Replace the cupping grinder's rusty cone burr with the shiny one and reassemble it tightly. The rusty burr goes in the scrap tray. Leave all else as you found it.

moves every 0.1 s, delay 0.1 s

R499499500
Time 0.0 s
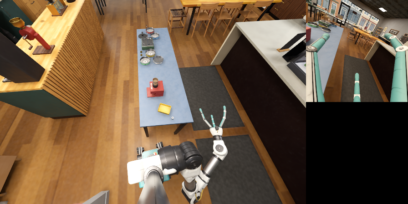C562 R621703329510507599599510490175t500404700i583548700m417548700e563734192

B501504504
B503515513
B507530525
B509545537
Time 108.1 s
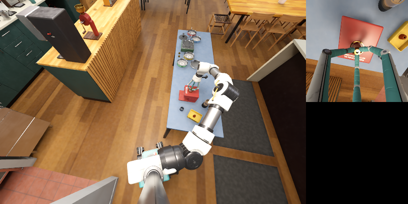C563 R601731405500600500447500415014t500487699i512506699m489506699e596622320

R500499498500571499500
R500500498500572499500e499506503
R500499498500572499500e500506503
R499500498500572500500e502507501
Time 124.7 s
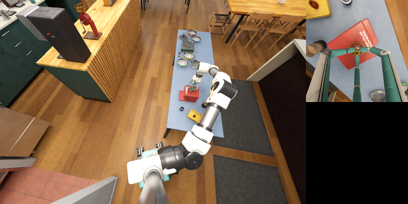C563 R601732404500600500469500595013t500487699i511507699m489507699e592620321

Rt500508497i490493496m508492496
Rt500504499i495497498m504496498
R500498497500499500500t500500501i499500500m500500501
R500498498500497500500t500499500i501500500m499500500
R499498498500494500500t500498500i501500500m499500500
R499498498500487500500t500497499i501500499m498500499
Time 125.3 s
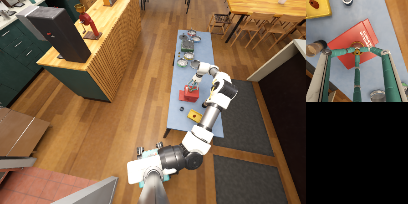C563 R601731404500600500467500594017t500486699i513508700m488508699e592620321

R499498498500478500500t500497500i502501500m497501500
R499498498500464501500t500495500i506503500m495503500
R499498498500449501500
R499498499500438501500t500497500
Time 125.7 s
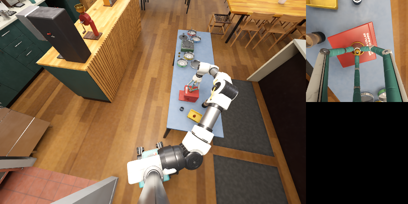C563 R601731404500600500442500582026t500481699i517510699m484510699e594621321

R499498499500432500500t500498500i501500500m498500500
R499498499500430500500
R499499498500429500500
R499499498500429500500
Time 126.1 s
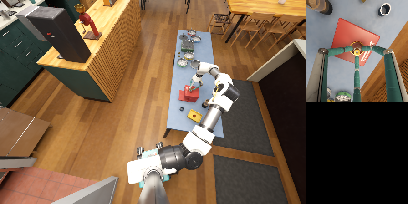C563 R601731404500600500402500520031t500478699i519511699m481510699e597623320

R499498498500429500500
R499498498500430500500
R499498498500429500500
R499498498500429500500
